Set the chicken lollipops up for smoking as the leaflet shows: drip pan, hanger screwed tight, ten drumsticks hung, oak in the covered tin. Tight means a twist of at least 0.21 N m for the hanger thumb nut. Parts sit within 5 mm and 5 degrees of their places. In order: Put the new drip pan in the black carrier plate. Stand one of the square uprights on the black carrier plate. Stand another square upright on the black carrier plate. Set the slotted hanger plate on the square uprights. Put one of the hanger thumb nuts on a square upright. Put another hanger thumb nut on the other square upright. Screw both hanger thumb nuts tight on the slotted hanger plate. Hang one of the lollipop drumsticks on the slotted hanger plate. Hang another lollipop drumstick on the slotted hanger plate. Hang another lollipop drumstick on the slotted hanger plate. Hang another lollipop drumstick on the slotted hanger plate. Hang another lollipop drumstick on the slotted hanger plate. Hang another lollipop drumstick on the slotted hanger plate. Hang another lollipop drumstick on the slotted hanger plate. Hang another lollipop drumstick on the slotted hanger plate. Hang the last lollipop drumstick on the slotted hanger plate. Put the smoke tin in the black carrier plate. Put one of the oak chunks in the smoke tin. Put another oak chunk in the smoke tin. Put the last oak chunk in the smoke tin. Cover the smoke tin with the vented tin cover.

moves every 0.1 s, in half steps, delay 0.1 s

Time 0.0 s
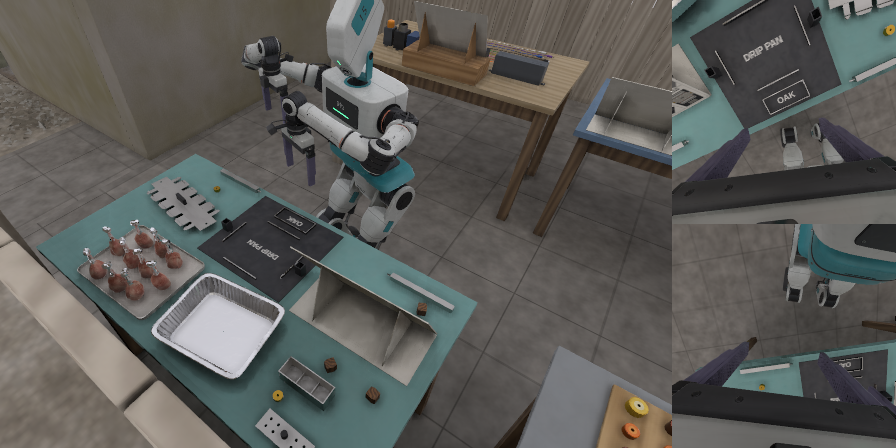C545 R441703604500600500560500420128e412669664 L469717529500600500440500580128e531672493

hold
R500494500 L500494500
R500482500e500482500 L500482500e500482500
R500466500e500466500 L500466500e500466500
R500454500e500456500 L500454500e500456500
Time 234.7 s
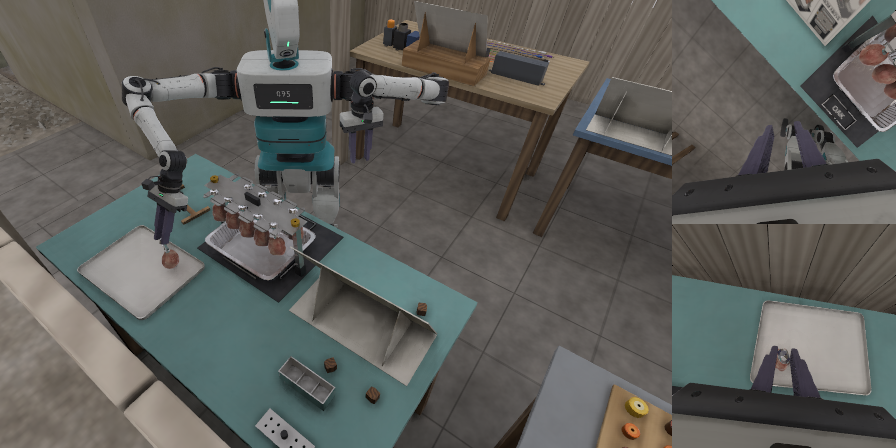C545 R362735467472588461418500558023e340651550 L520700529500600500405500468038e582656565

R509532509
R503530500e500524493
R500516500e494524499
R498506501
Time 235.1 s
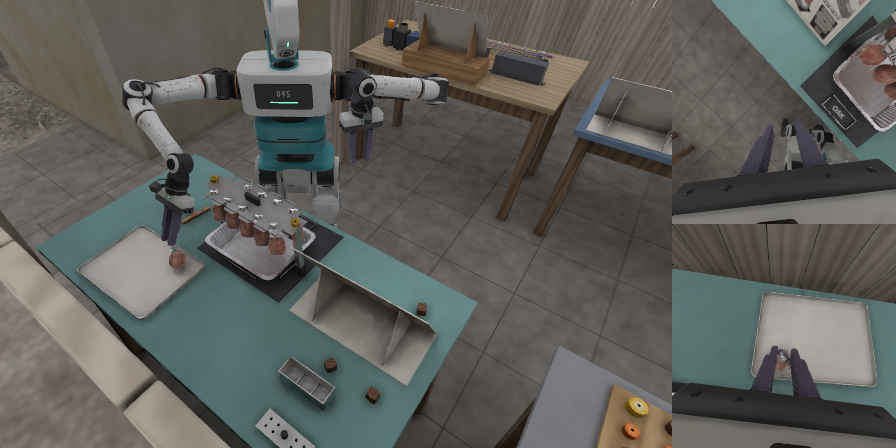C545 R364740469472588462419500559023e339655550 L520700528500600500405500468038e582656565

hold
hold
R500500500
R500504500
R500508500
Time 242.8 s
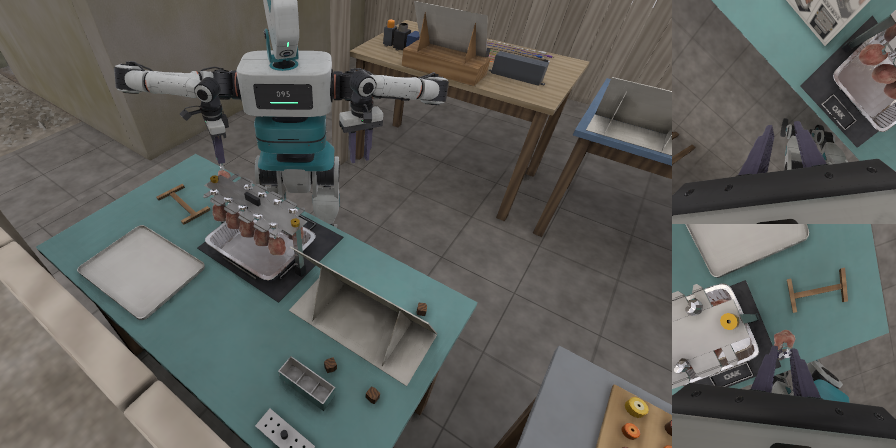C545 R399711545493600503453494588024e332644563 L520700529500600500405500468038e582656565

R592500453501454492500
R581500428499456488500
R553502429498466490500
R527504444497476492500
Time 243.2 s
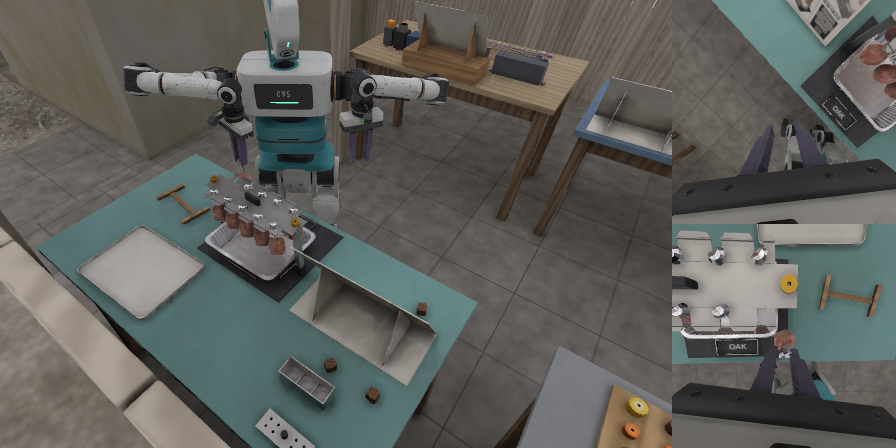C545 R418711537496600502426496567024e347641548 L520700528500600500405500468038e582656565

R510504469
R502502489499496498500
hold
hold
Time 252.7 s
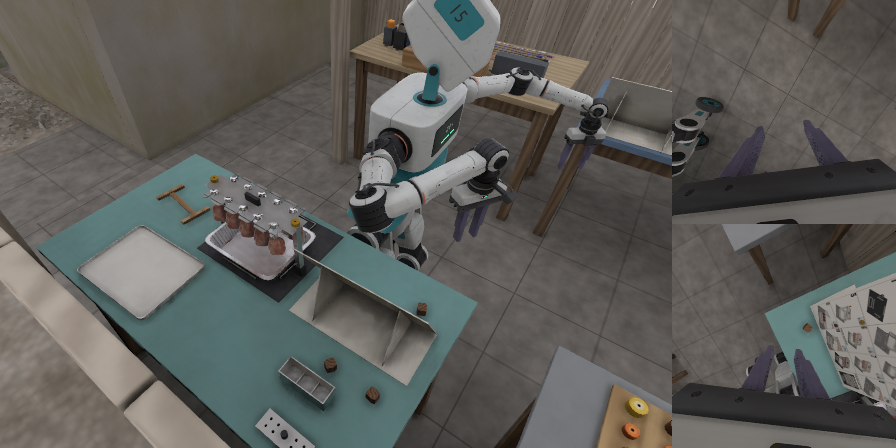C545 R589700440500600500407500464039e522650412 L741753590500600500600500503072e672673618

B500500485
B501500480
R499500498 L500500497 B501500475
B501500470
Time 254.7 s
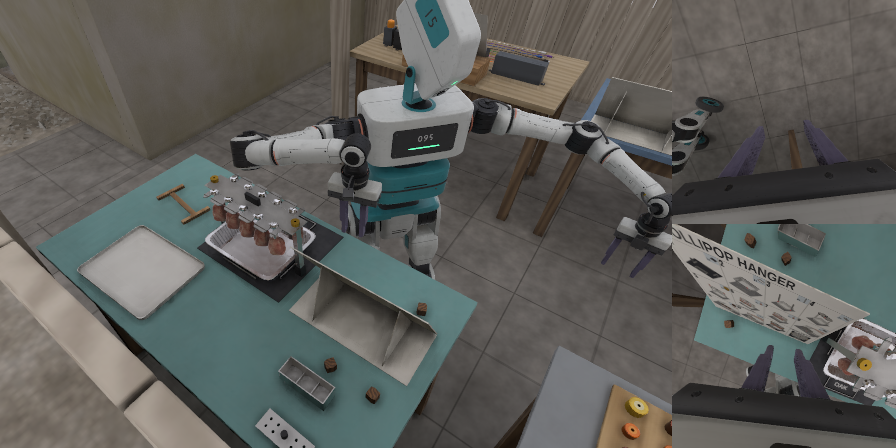C545 R508700446500600500408500540039e438650478 L720753445500600500573500432072e691674509

R498500501 B501500417
B501500416
L499500498 B501500415
B502500415
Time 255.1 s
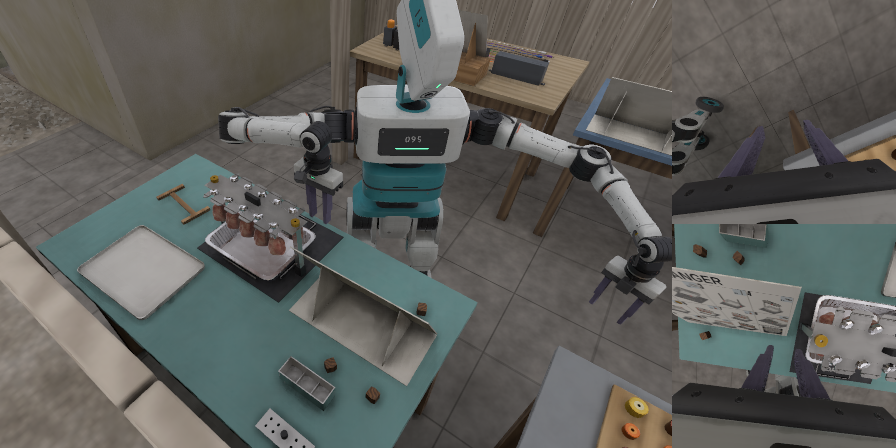C545 R487701460500600500420500560039e428651502 L694753411500600500556500417072e682674484

B502500415
B501499415
B501499416
B501500417
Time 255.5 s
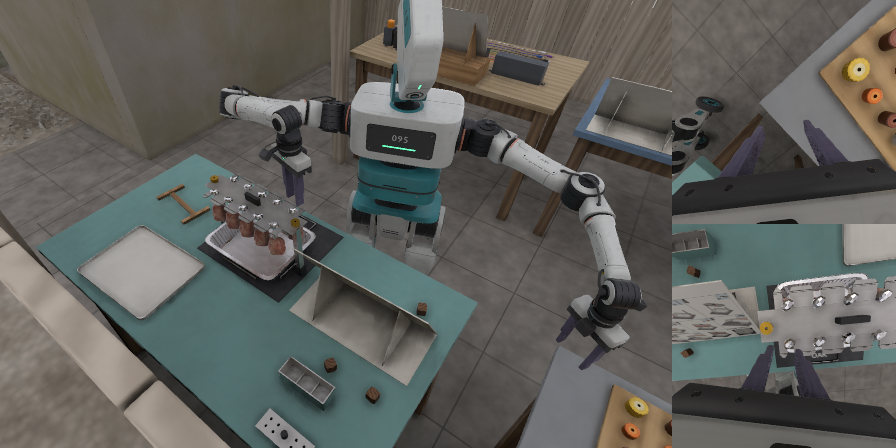C545 R466701483500600500441500580039e422651546 L650753376500600500530500404072e656674446

B501500419
L502500499 B501500420
B501500422
B501500424
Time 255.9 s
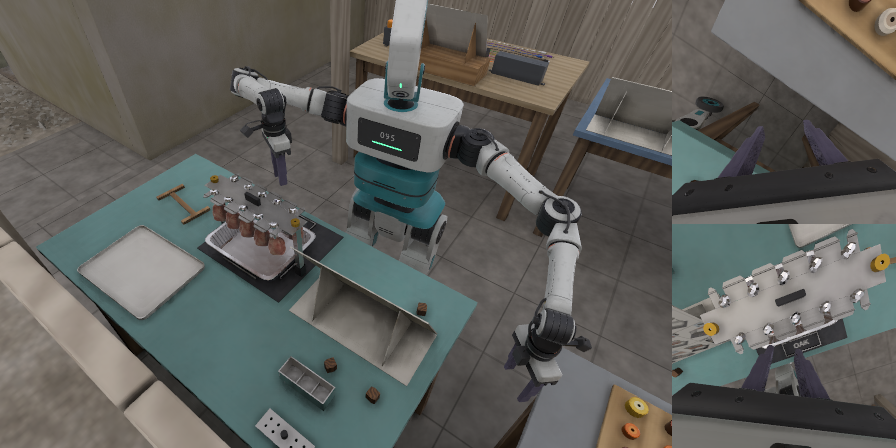C545 R456700504500600500460500591039e425651571 L611753359500600500508500400072e637674429

B501500426
B501500429
B501500432
L503500500 B501500435
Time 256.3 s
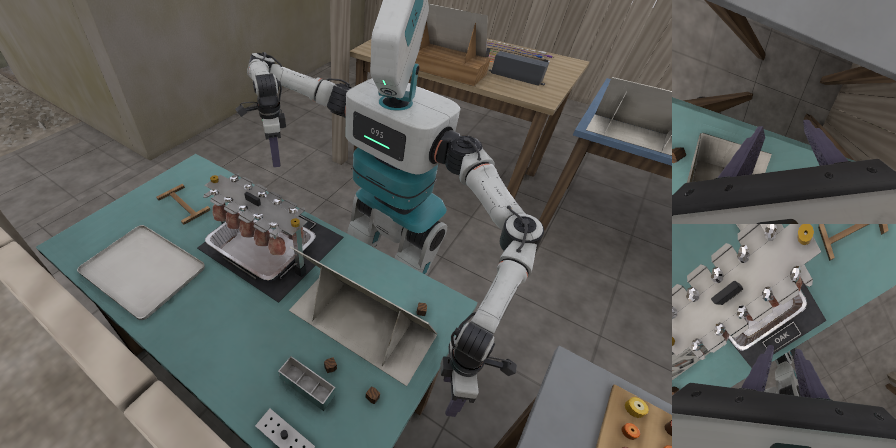C545 R449701531500600500484500599039e438651606 L563753351500600500483500402072e602674411

B501500439
B501500443
B501500446
R499500498 B500500450
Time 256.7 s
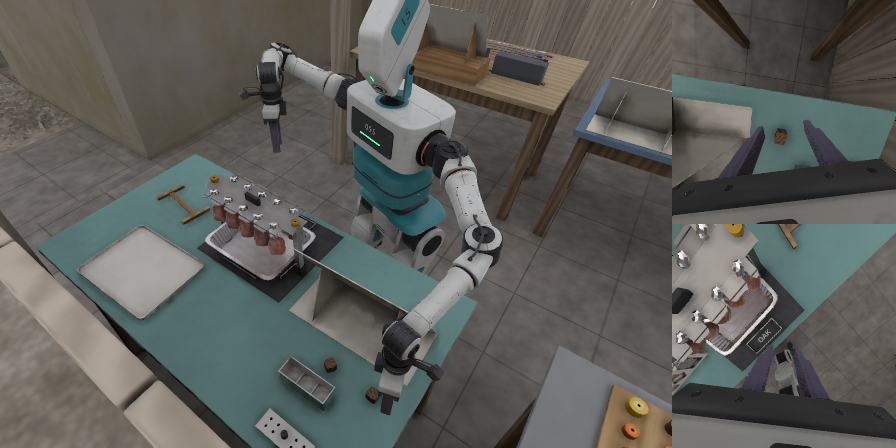C545 R449701549500600500500500600039e448651622 L532753353500600500467500406072e584673406

B500500454
B501500459
B501500463
B500500468
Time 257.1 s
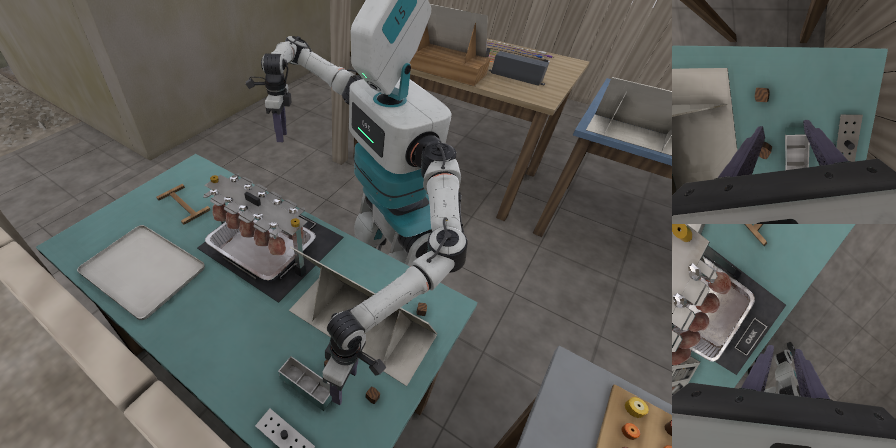C545 R451700564500600500515500599039e460651636 L505752358500600500453500412072e564674403

R502500499 L502500499 B500500473
B500500477
B500500482
R499500498 L502500499 B500500487
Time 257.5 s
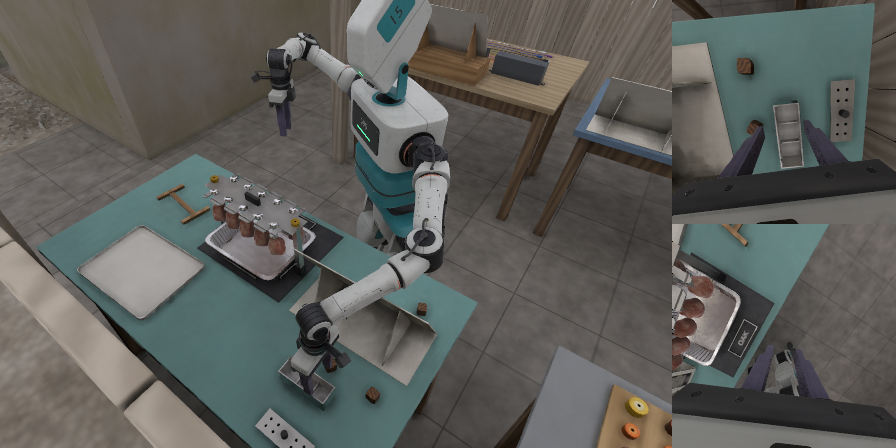C545 R454701574500600500524500597039e470650645 L488753364500600500445500416072e550674403

B501500493
hold
hold
hold
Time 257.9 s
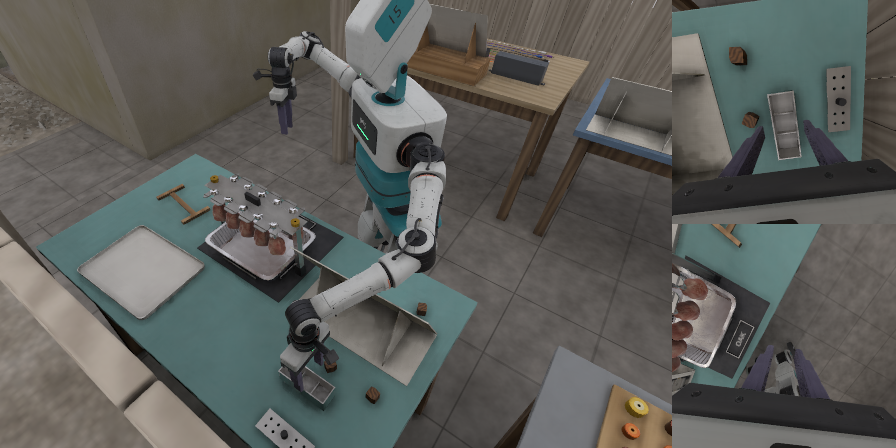C545 R454701575500600500526500597039e471650646 L485753365500600500444500417072e549673403

hold
hold
L498500501
L491500504
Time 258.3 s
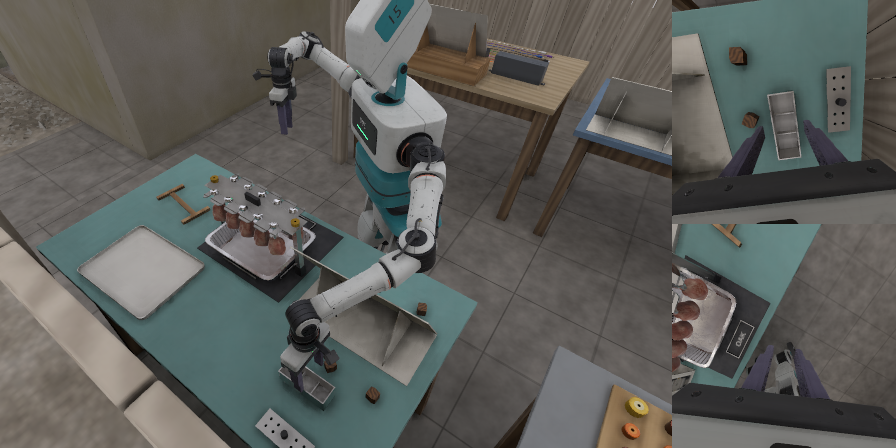C545 R454701575500600500526500597039e471650646 L485752365500600500444500417072e549673403

L484502509500502500500
L487502506
hold
hold
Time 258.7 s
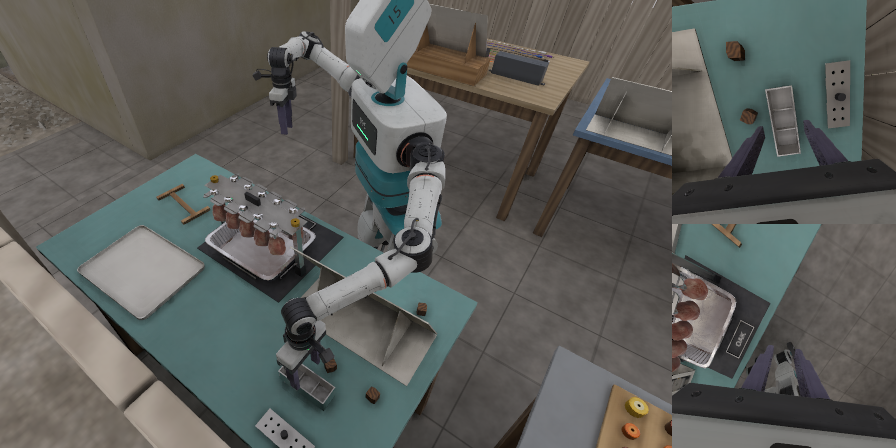C545 R454701575500600500526500597039e471650646 L483753366500600500443500418072e547674404

hold
hold
L500518500
L500538500
L498546501
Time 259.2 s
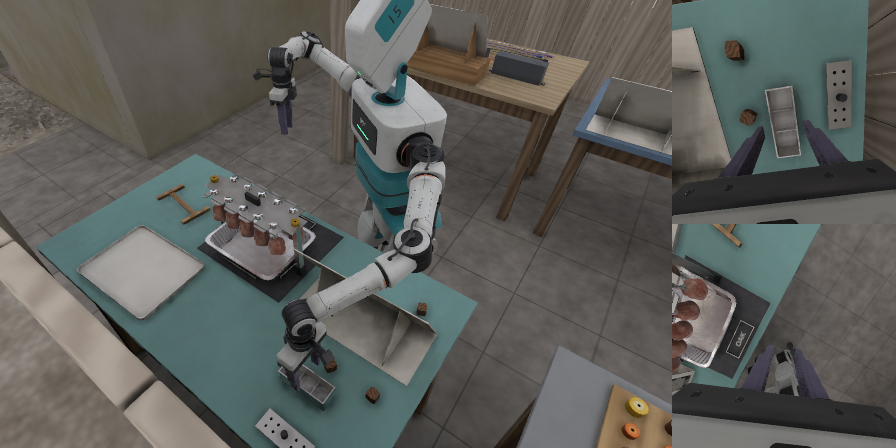C545 R454701575500600500526500597039e471650646 L483757366500600500443500418072e546675404

L498544501
L499540498500500500500
L500534500
L498518501
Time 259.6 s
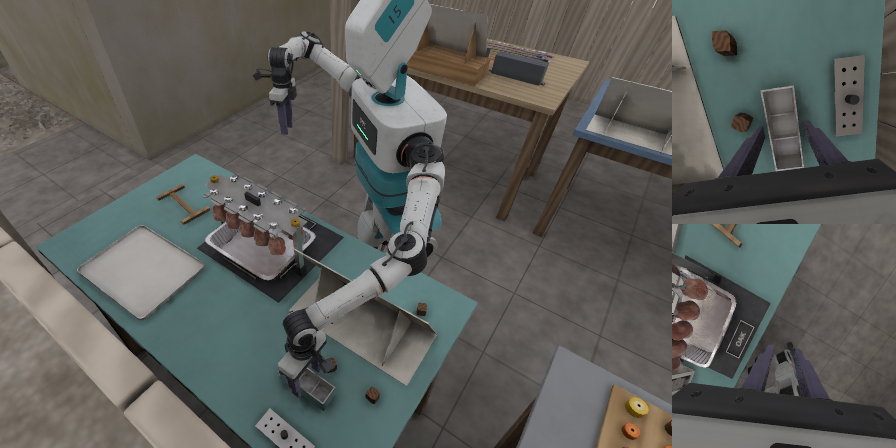C545 R454701575500600500526500597039e471650646 L483765366500600500443500418072e544678405

L498506501
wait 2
L502498499500500500460
L502498499500500500460
L500500500500500500460
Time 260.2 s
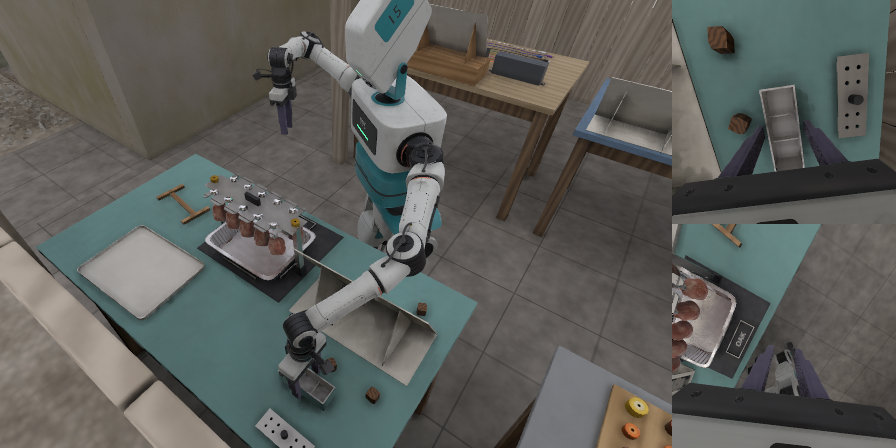C545 R454701575500600500526500597039e471650646 L483766366500600500443500418072e544679405

L498500501500500500460
L498500501500500500490
L500500500500500500490
L500496500500500500490
L500478500
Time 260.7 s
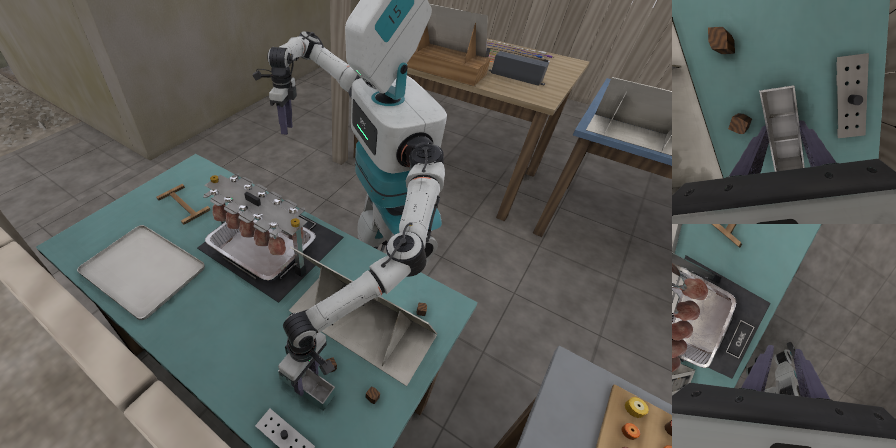C545 R454701575500600500526500597039e471650646 L483766366500600500443500418054e544679405

L498452501
L497416507
L500388510
L499374513
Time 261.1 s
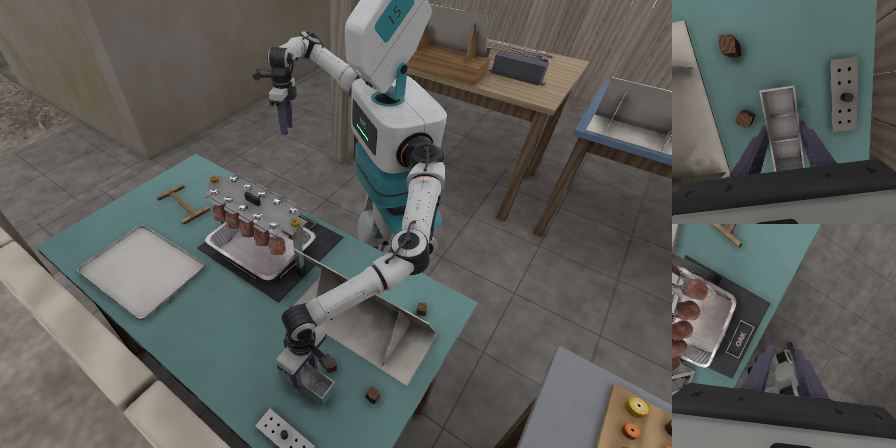C545 R454701575500600500526500597039e471650646 L482753367500600500443500418054e548673403

L499372513
L498370514
L499370516
L498372518
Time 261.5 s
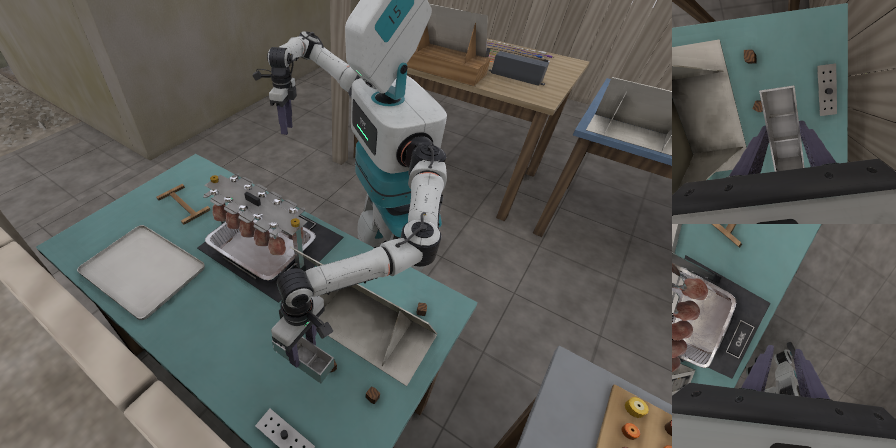C545 R454701575500600500526500597039e471650646 L482728369500600500443500418054e549666403

L496374525e484450509
L492382545e485450510
L490394566
L487418590e499464508
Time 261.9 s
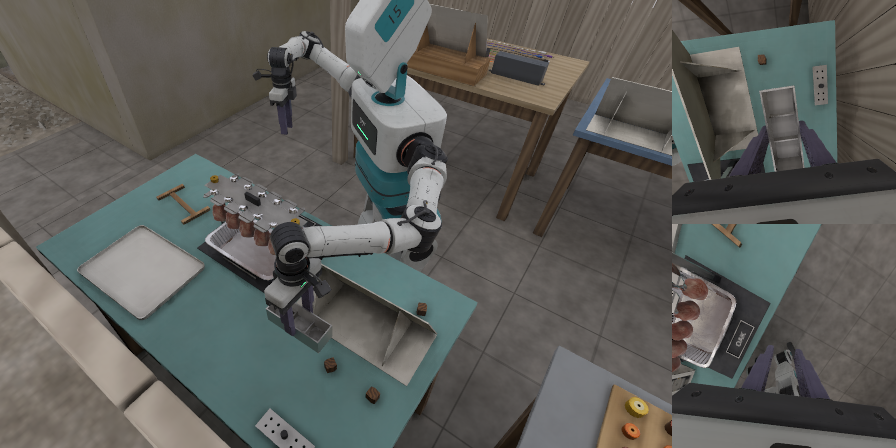C545 R454701575500600500526500597039e471651646 L481698377500600500443500418054e547654405

L484442609e506458508
L485468621e509460509
L482488628e499472508
L482498630e484484509
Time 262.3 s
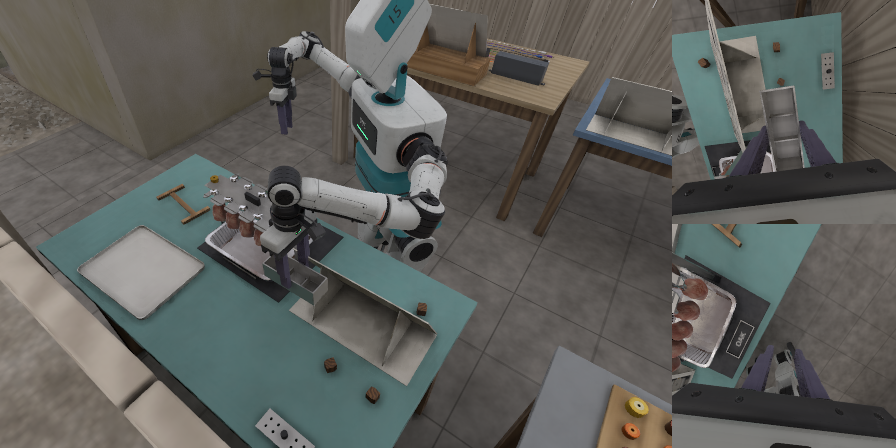C545 R454701575500600500526500597039e471650646 L478687401500600499443499418054e547646407

L482500630e478486511
L482500630503502500500e469484515
L482500630e459484519
L480500631e451482524
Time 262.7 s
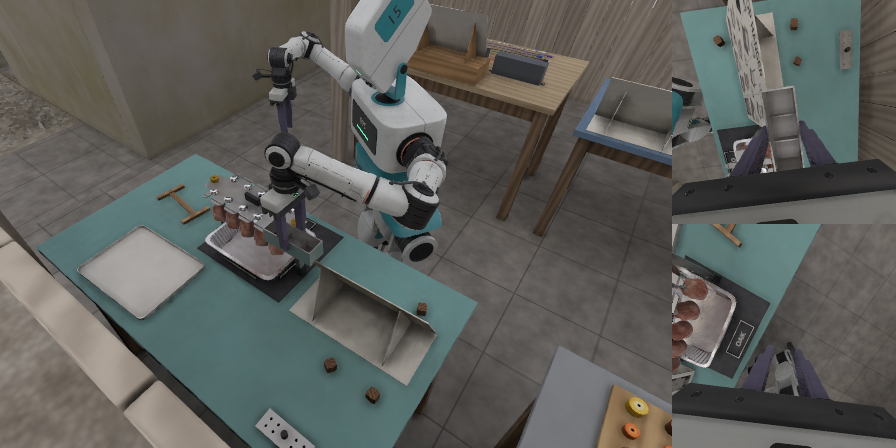C545 R454701575500600500526500597039e471650646 L474687430500600499443499418054e541642410

L481500623e452478529
L490502576e468486520
L497500527e490496507
hold
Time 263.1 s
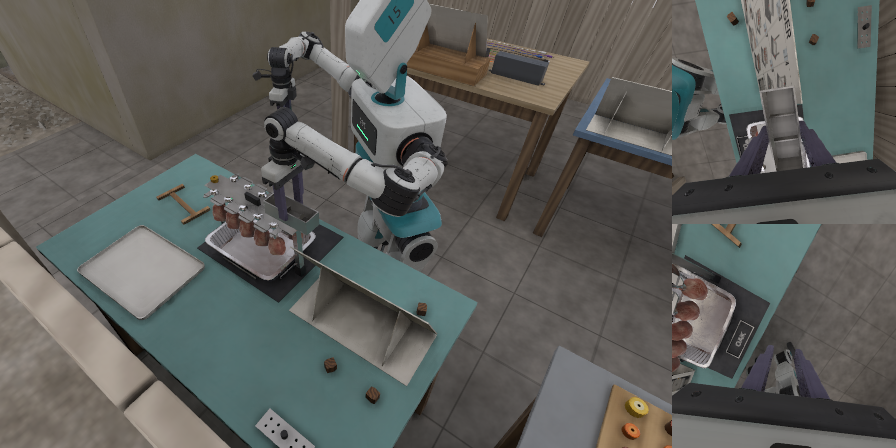C545 R454701575500600500526500597039e471650646 L471687450500600499443499418054e534639414

L499500498
hold
hold
hold
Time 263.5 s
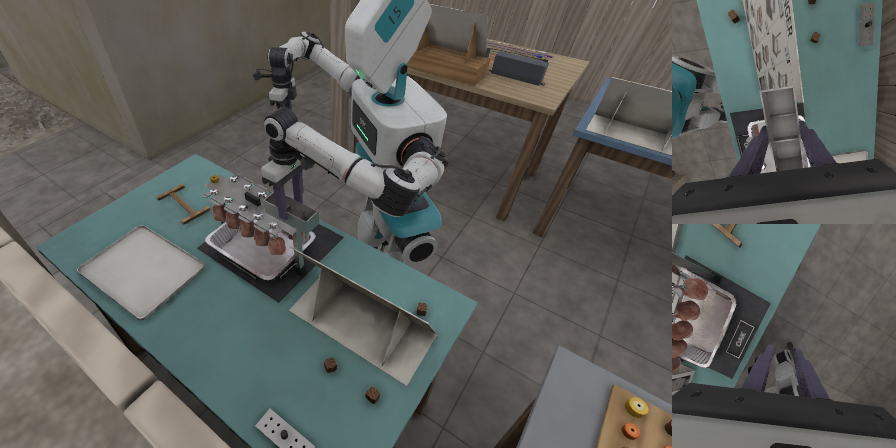C545 R454701575500600500526500597039e471650646 L471687450500600500443500418054e534639414

L498500501
hold
hold
hold
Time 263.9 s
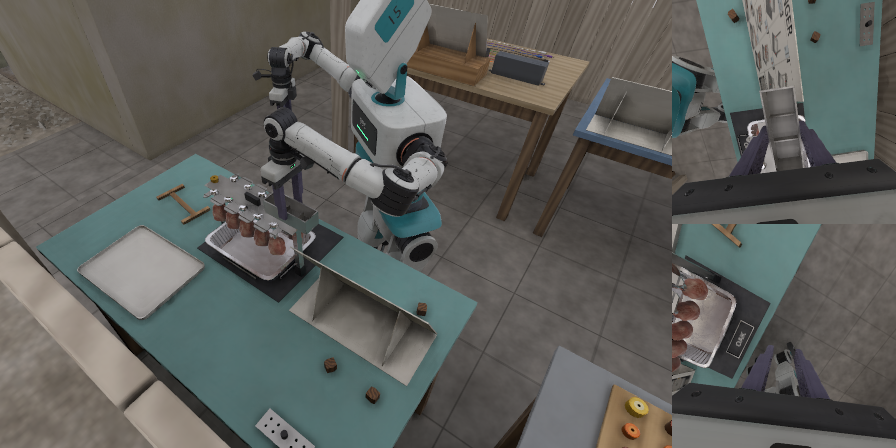C545 R454701575500600500526500597039e471650646 L471687450500600500443500418054e534639414

L494498553
L485498608
L483498632
L483498632e437470564
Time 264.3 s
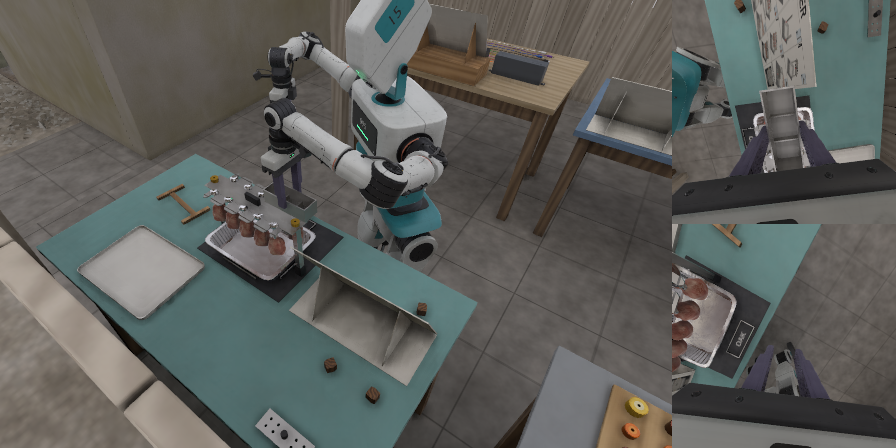C545 R454701575500600500526500597039e471650646 L469687465500600499443500418054e528637419

L482498628e439470570
L482500628e439476577
L482510628e441486580
L482522625e444494583
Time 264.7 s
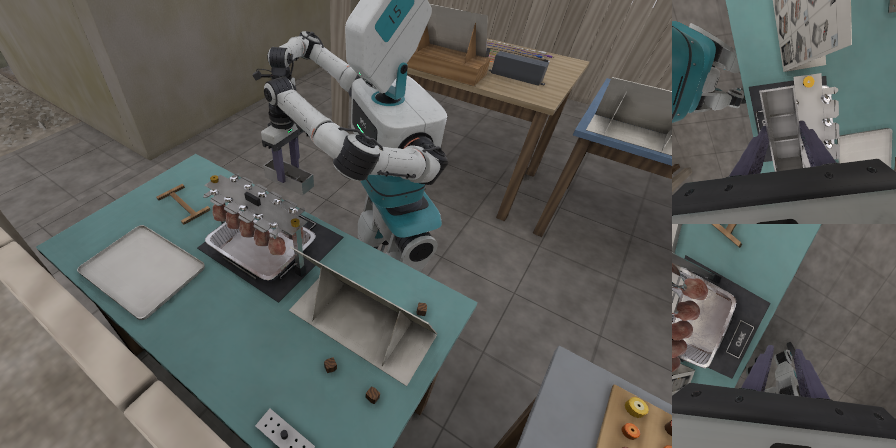C545 R454701575500600500526500597039e471650646 L465688494500600499443500418054e513631434

L484546614e449506577
L486572598
L490596573503502500500
L493614549
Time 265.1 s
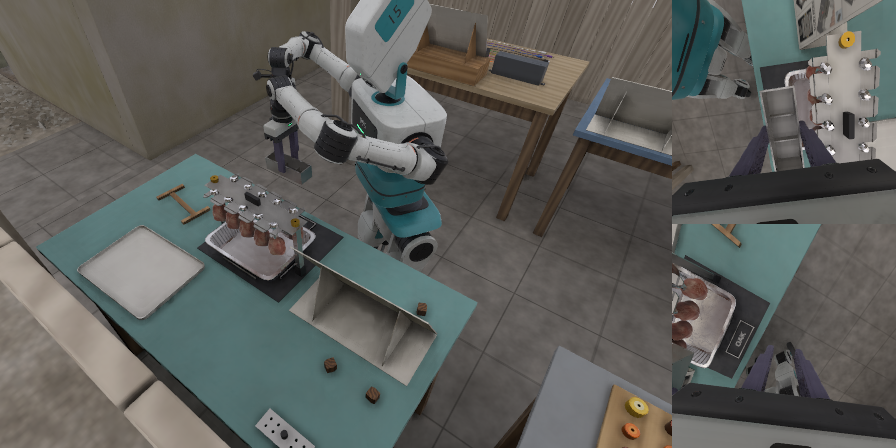C545 R454701575500600500526500597039e471650646 L461703519501600500442500418054e499635454

L495624528
L497626517
L496628512
L496626512
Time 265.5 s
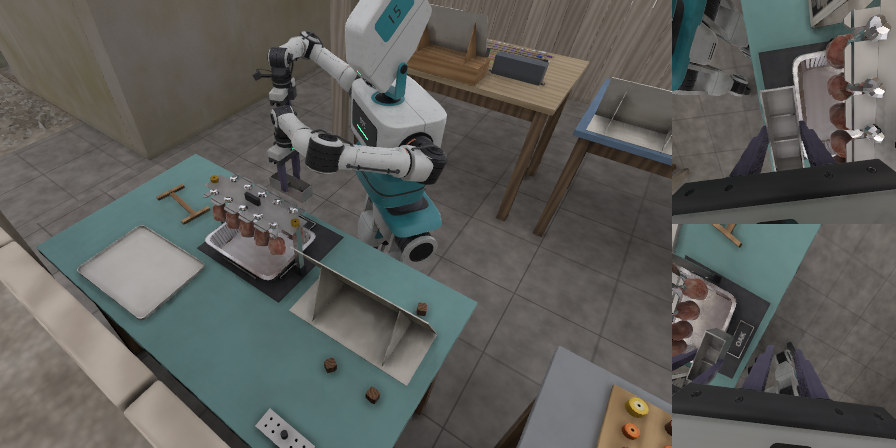C545 R454701575500600500526500597039e471650646 L461728524501600500442501419054e494645457

L498622511e480560524
L500616510e484556523
L499590508
L499558506
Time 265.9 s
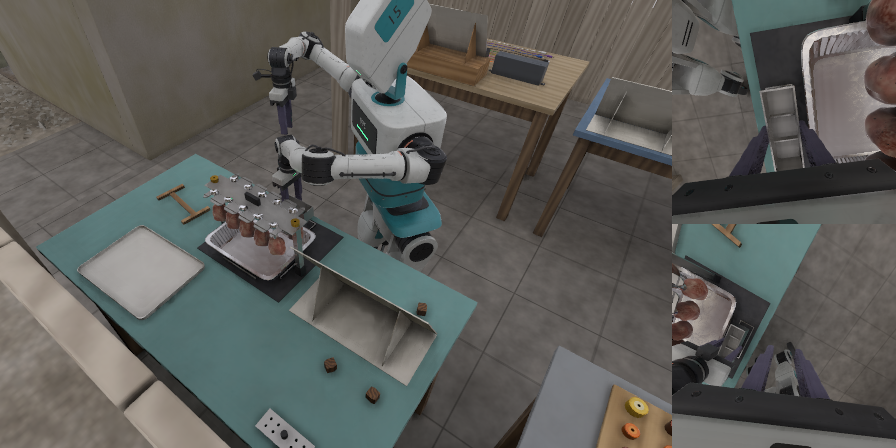C545 R454701575500600500526500597039e471650646 L460756526501600500442501419054e489661463

L501528502
hold
hold
L499498498
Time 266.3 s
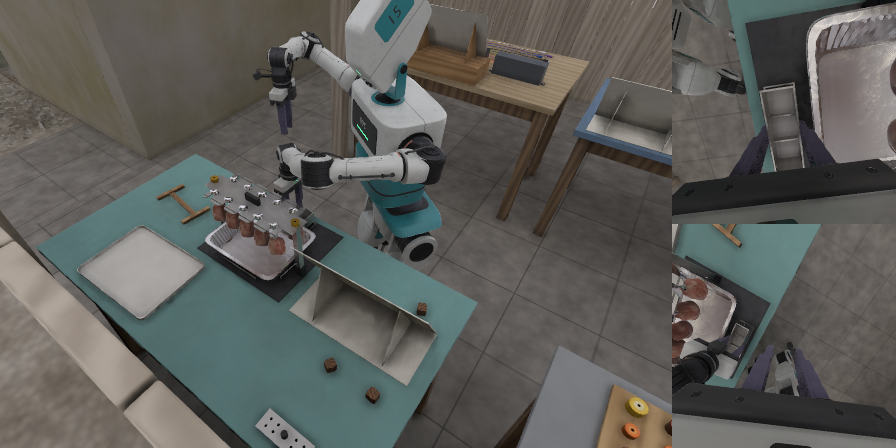C545 R454701575500600500526500597039e471650646 L460760527500600501442501419054e489663463

hold
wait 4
L502498499
hold
hold
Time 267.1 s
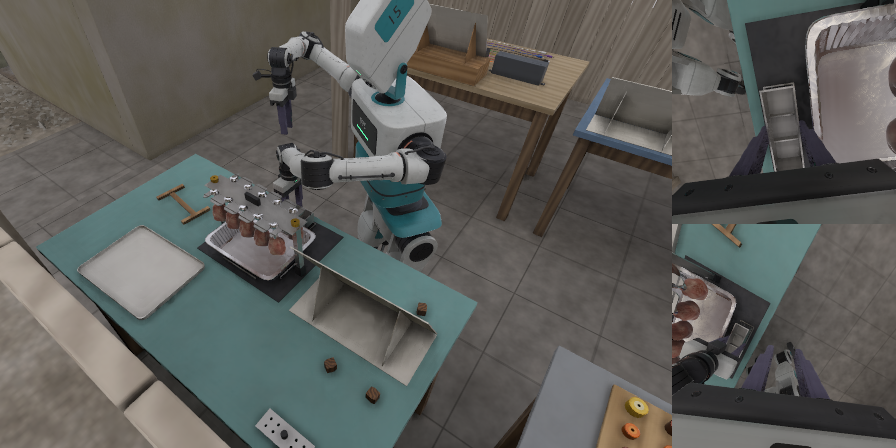C545 R454701575500600500526500597039e471650646 L460760527500600500442501419054e489663463

hold
L500508500
L500516500
hold
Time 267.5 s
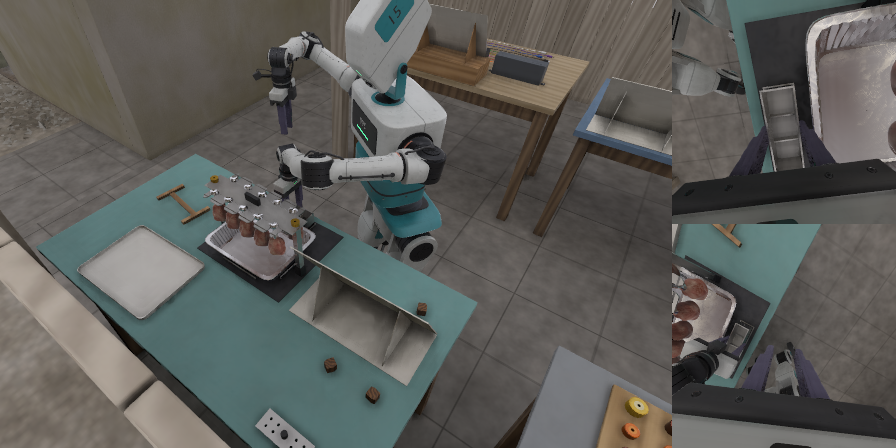C545 R454701575500600500526500597039e471650646 L460762526500600500442501419054e489664464

L498502501
hold
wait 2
L500502500
L500508500497500500500
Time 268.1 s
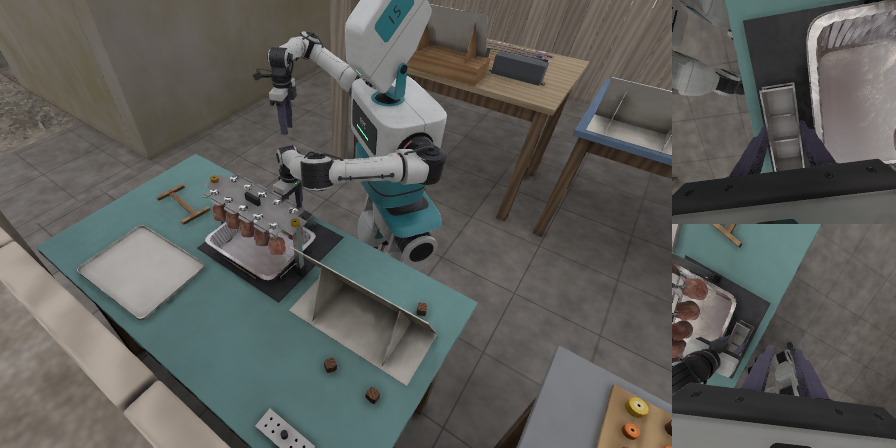C545 R454701575500600500526500597039e471650646 L460762526500600500442501419054e489664464

L500510500
L500510500500500500500
L500510500
L500510500
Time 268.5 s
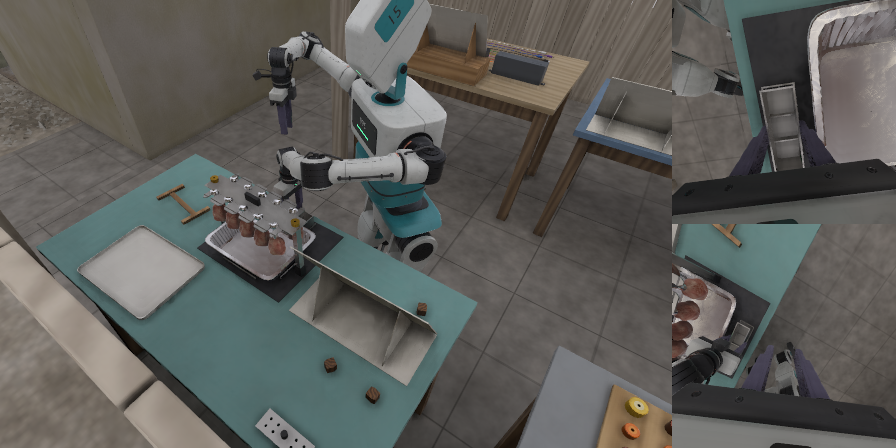C545 R454701575500600500526500597039e471650646 L460765526501600500442500419054e489666465

hold
L500498500
hold
hold
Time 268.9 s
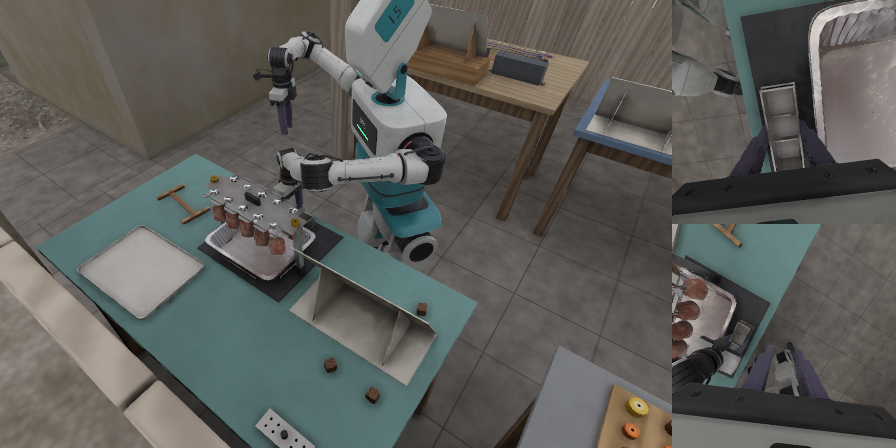C545 R454701575500600500526500597039e471650646 L460765526500600500442500419054e489666465

hold
hold
hold
L500500500500500500510
L500500500500500500507
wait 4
L500496500
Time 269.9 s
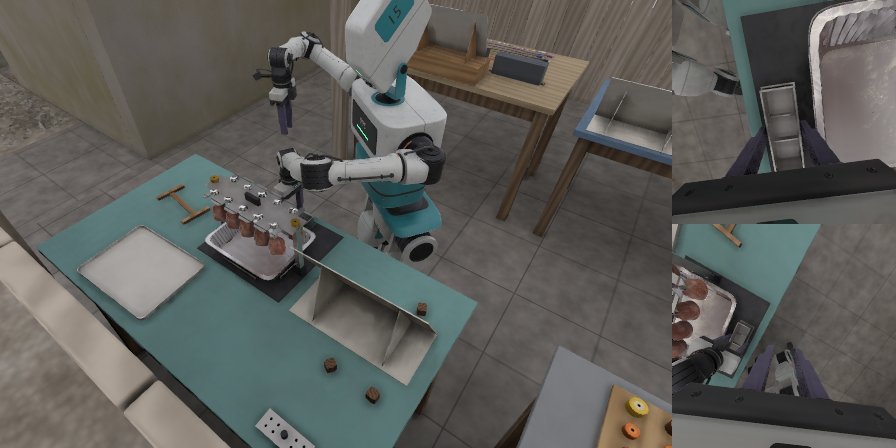C545 R454701575500600500526500597039e471650646 L460765526500600500442500419061e489666465

L500476500
L502450499500498500500
L502416496500492500500
L503392493502484499500
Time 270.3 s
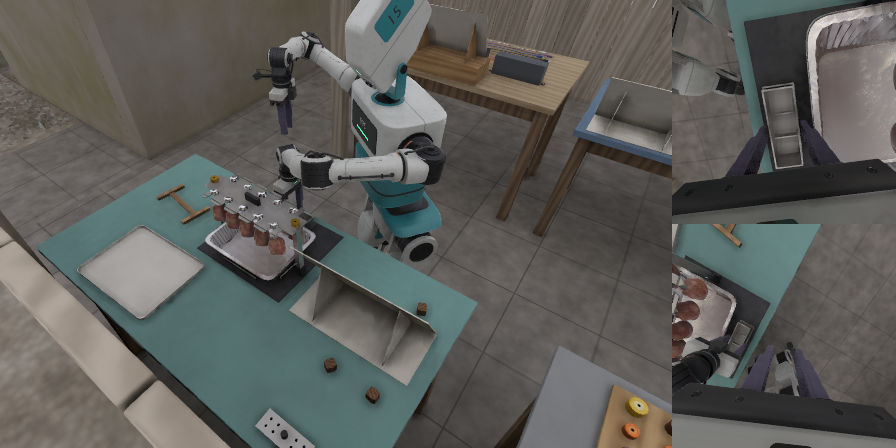C545 R454701575500600500526500597039e471650646 L460759526500600500442500418061e489663464

L501378492503478500500
L504374488502474499500
L506374484502472499500
L506378477502470499500
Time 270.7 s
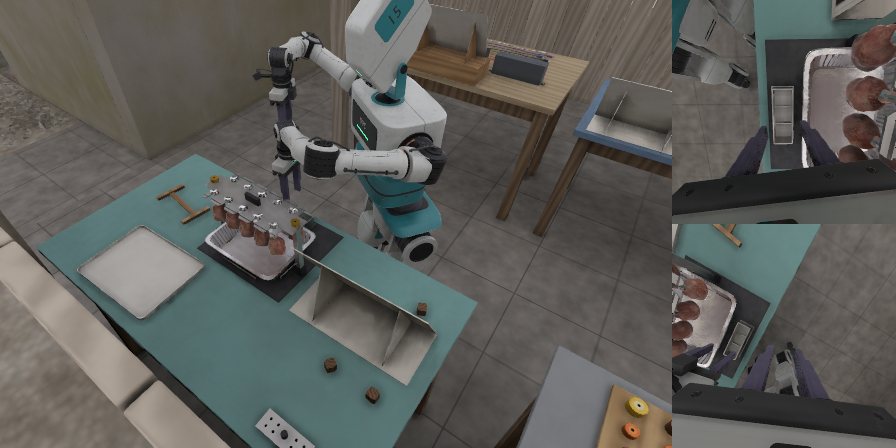C545 R454701575500600500526500597039e471650646 L461734524500600501456501410061e493649458

L512386458502464499500
L517398437504458499500e550444443
L522420413504454499500e562456425
L527444396505452497500e570474412
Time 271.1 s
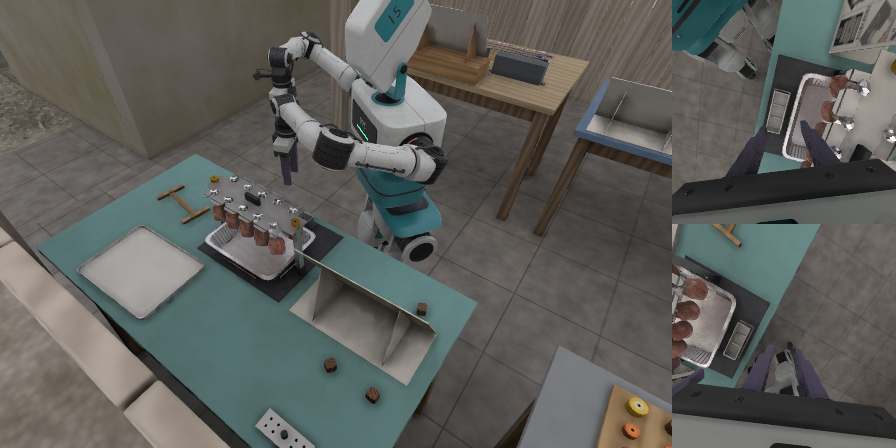C545 R454701575500600500526500597039e471650646 L464706513498600504486504401061e506633443

L530470383505452497500
L531488378505454497500
L533498377505454497500
L532502375503454498500
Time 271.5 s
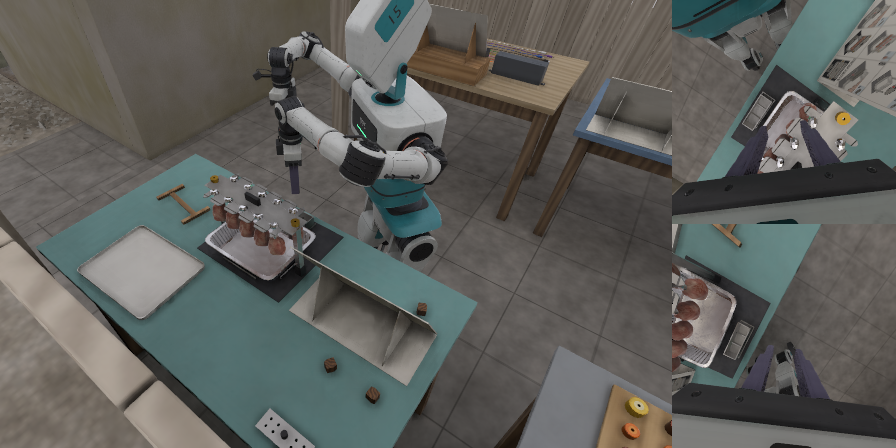C545 R454701575500600500526500597039e471650646 L470700488497600508522509403061e524634423

L532504375502454496500
L532502375502456496500e593524444
L532502375502456496500
L533502377505456497500
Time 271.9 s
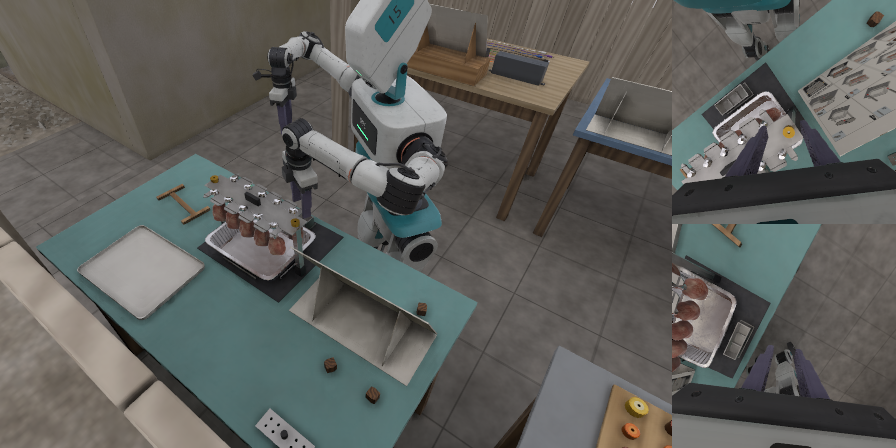C545 R454701575500600500526500597039e471650646 L478700460495599511554511417061e545640410

L532502375504456495500
L532502375504456495500
L532502375505454494500
L532502375505454494500e552526490
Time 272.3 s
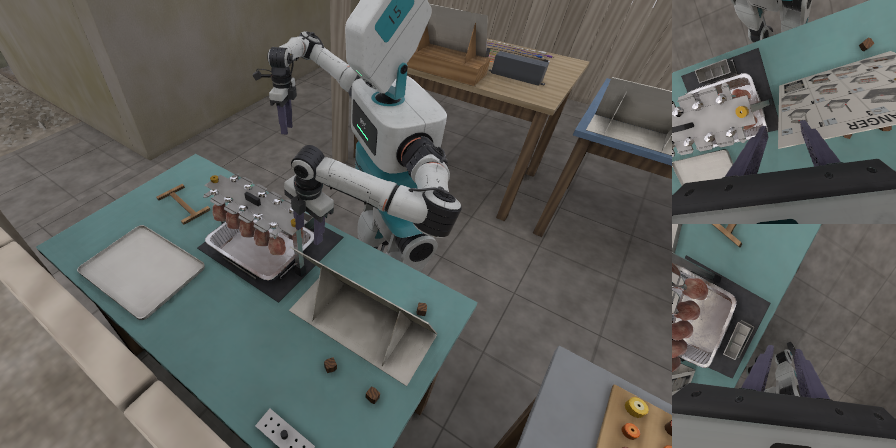C545 R454701575500600500526500597039e471650646 L484700437494599513576513436061e558647405

L532502375504456492500e543520495
L532504375504456492500e532518497
L530516376505454494500e525518497
L529530382505452494500
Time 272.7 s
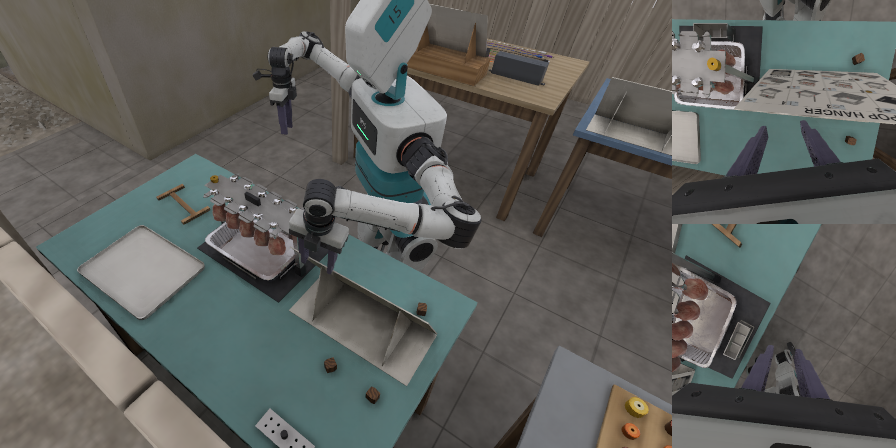C545 R454701575500600500526500597039e471650646 L492700407493598518595512471061e569654403

L528556390504452492500
L523582408504454492500
L518604431503458493500
L511618453503464493500
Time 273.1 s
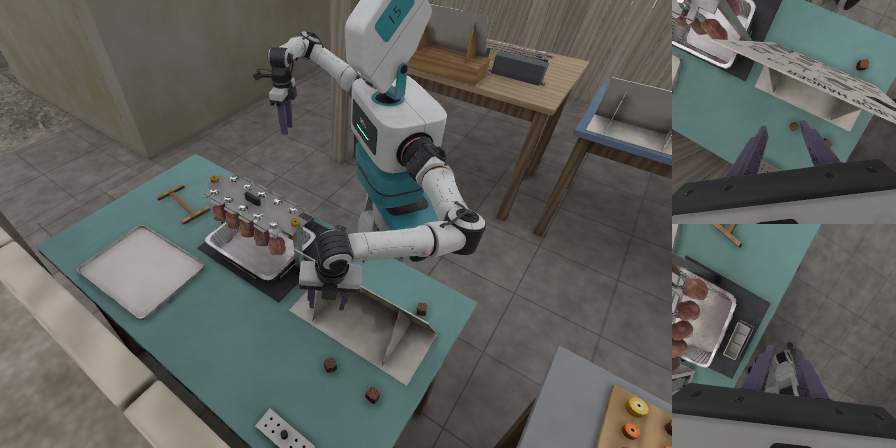C545 R454701575500600500526500597039e471650646 L497711387492598520600508503061e571658402

L507626471504468495500
L502628482502472496500
L502626486502474496500e482514498
L501614487502476496500e476518497
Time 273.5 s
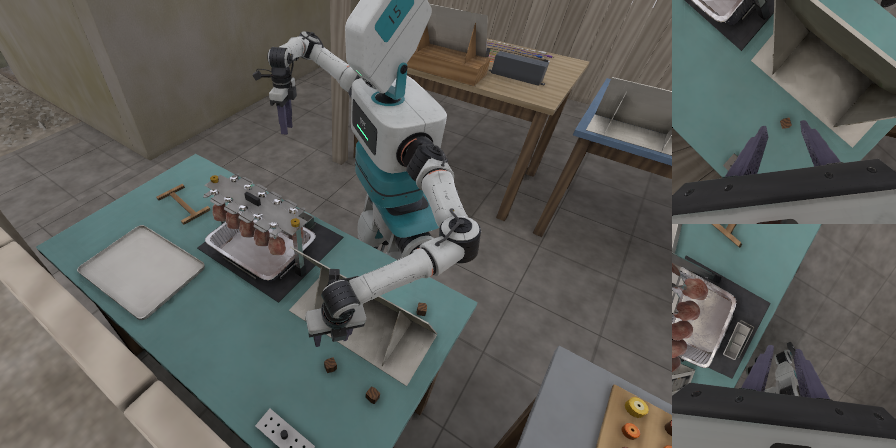C545 R454701575500600500526500597039e471650646 L499741380491597522595502530061e569664402

L502586489500482497500e480524497
L503560493500488500500
L500528497
L499508498
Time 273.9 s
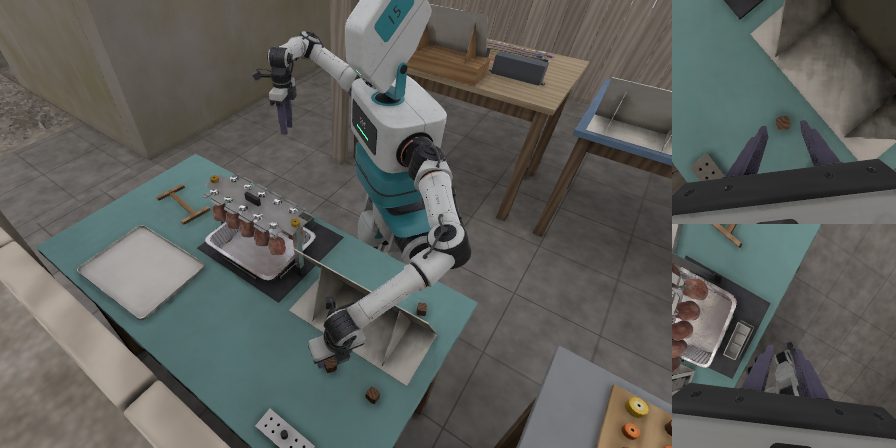C545 R454700575500600500526500597039e471650646 L500758378490597522591500542061e566668401

hold
hold
hold
L496520505499500498485
L492540510499502498500
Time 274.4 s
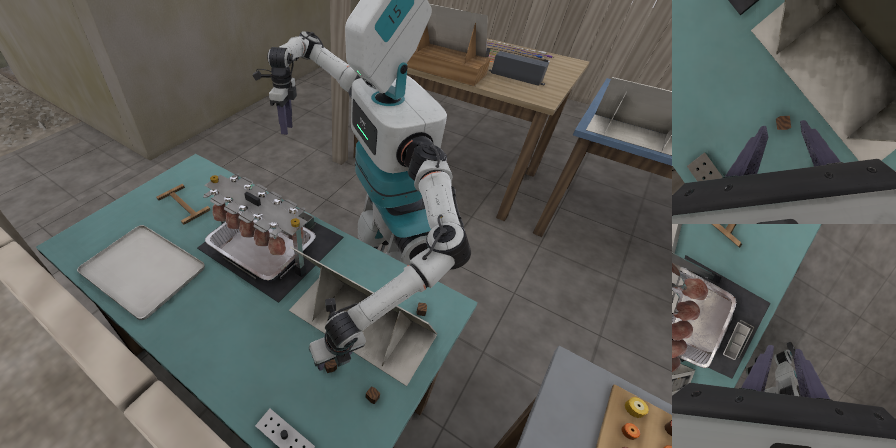C545 R454701575500600500526500597039e471650646 L499759378489597522591501542061e565668401

L494544512
L494538509
L496522505
hold
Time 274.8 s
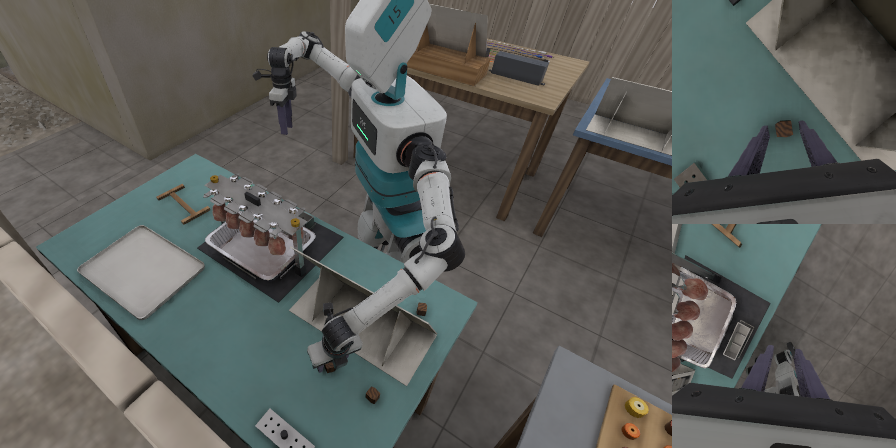C545 R454701575500600500526500597039e471650646 L498767380490597522591500541045e562670401

L502500499
hold
L500500500
hold
